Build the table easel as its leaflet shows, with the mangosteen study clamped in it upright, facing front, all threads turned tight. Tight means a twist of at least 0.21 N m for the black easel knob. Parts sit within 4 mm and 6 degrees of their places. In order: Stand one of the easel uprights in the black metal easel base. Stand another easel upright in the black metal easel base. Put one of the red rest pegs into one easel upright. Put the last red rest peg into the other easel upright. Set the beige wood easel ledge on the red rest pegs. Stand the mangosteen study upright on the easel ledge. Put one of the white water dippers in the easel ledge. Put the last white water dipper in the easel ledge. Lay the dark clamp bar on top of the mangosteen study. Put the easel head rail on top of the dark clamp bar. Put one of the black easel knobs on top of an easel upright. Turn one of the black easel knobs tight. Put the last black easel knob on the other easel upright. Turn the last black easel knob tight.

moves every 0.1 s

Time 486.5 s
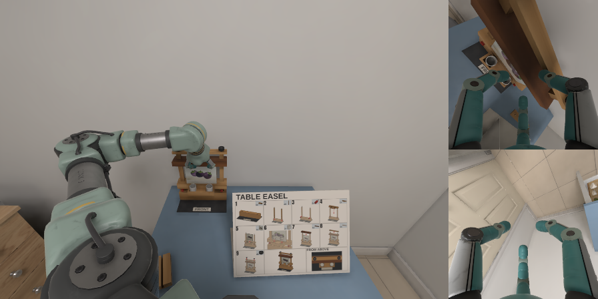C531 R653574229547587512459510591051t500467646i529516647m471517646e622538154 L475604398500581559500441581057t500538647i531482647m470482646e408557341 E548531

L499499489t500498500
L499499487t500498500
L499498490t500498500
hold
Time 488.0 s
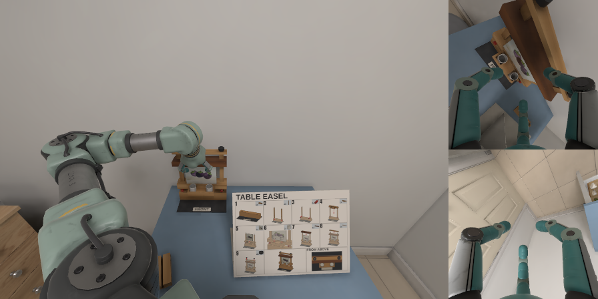C531 R653574229547588512459510591051t500467646i529516647m471517646e621538153 L470599388496581559495441581078t500547647i541477647m460477647e404556337 E548531

L456471481500483500500
L450469483500480500500m499499500
L446468485500479500500
L445468486500478500500
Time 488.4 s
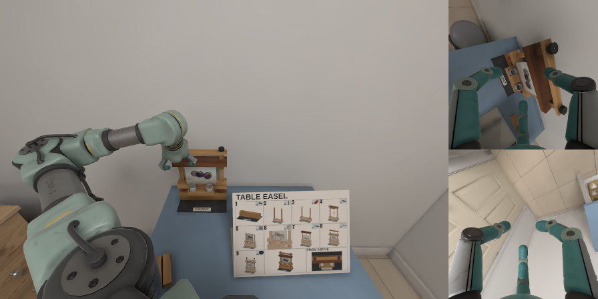C531 R653574229547587512459510591051t500467646i529516647m471517646e622538154 L453589383484581557476441577080t500548647i541476647m459476646e398555330 E548531

L448470486500480500500
L454473488500482500500e486490480
L465479490500486501500e490493486
L476485494500490501500
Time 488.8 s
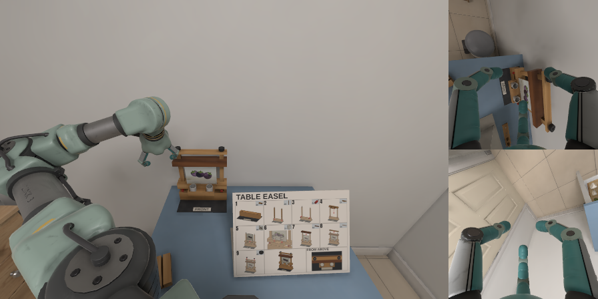C531 R653574229547587512459510591051t500467646i529516647m471517646e622538154 L438580379473581552461441571080t500548647i541476647m459476646e392552322 E548531

L487491496
hold
hold
hold
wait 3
